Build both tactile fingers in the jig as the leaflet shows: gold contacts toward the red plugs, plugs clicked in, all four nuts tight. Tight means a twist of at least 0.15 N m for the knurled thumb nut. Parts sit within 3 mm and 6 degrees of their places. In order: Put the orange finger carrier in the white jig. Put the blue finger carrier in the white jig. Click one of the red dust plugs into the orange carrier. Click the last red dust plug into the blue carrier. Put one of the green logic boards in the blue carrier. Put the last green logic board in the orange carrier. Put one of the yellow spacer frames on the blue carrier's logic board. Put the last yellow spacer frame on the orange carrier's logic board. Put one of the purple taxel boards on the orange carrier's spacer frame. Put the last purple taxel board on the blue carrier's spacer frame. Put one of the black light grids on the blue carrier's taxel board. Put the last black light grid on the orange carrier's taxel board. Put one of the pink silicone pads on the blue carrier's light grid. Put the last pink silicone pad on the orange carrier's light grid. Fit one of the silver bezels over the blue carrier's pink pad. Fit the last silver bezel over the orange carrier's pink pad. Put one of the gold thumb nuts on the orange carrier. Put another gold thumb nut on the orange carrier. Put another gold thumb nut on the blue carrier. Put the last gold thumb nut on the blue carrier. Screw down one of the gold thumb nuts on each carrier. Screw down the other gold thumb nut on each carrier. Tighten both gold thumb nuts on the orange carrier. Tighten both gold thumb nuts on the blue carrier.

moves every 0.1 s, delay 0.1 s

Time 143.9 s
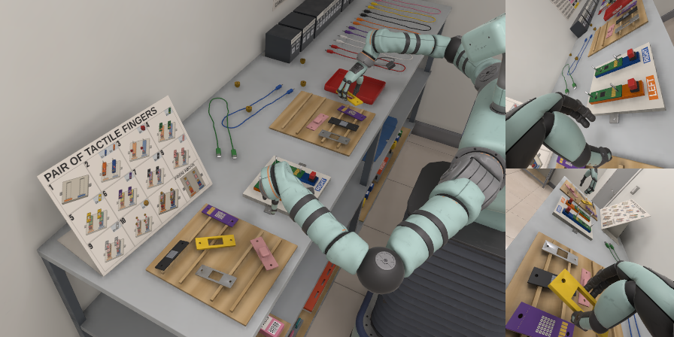C542 R586724591498600498414497448029t512519604i518560605m503561605e677690613 L513723462500600499522499402042t513488605i518434605m504434605e564688385

hold
hold
Rt503516496i499491498
hold
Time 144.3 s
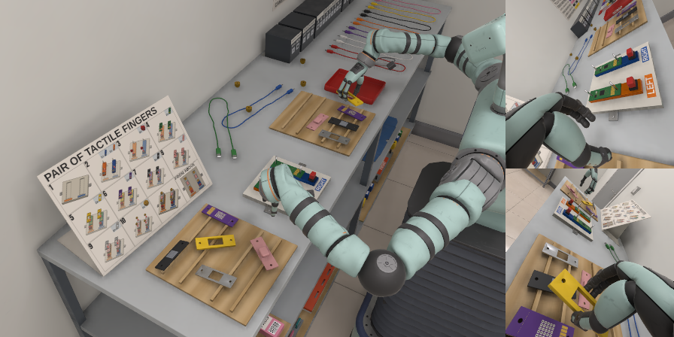C542 R585723589498600499414498448029t513519604i518560605m503561605e677690612 L513723460500600500522500402042t513488605i518434605m504434605e564688384

hold
R495499491500498500500 L494501496501500501500t500499500
R487499480500496500500 L484504490502500503500
R478501470500494500500 L473508486503500504500
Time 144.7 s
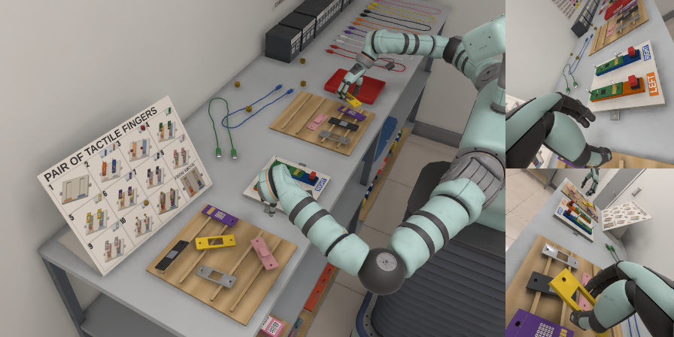C542 R583723586498600498416497446029t514519604i517560605m503560605e673691612 L509724459498600501522502402042t513488605i518434605m504434605e564690385

R472502463500493500500 L464511482504500505500
R469502459500492500500 L460512481505500506500
R469501457500491500500t500516496 L459512480505500506500
R470501457500492500500 L460512480504500507500
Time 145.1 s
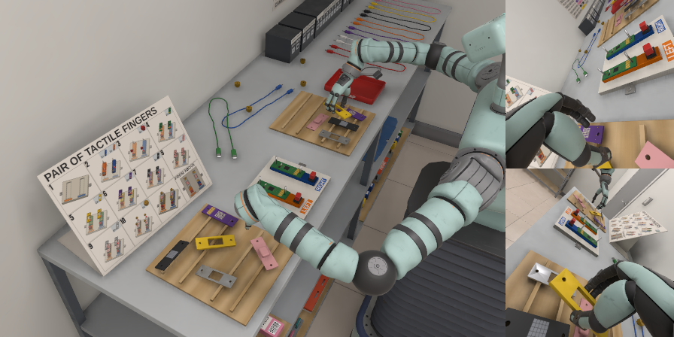C542 R569725569499600498423498436029t514519604i517560605m503560605e654695607 L491730452492599509521510403041t513487605i518434605m504434605e561697391

R470501457500492500500 L463511481504499507500
R469501457500492501500 L471508485503499505500
R469502457500491501500 L480505490502500504500
R470502458500491500500 L491501495
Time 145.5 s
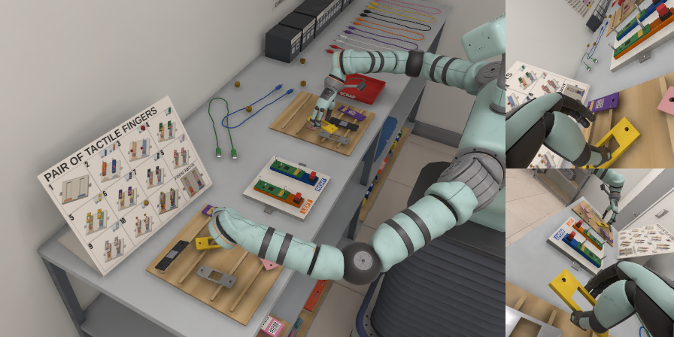C542 R554726550500600498432499426029t513519604i517560605m503560605e634696597 L478734445485598515520517404041t513487605i518434605m504434605e557700399

R470501458499492500500 L498498499
R469501458499492501500
R469501458500492501500
R470501458500492501500
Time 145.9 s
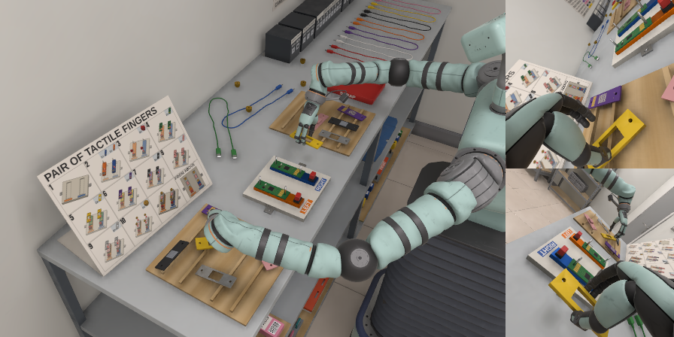C542 R540727531502600498443499418029t513519604i517560605m503560605e617695580 L477734445484598514520517404041t513487605i518434605m504434605e557700400

R471501461500492501500
R477501469500494501500
R485500478500496501500
R494499490t500516496m501495499
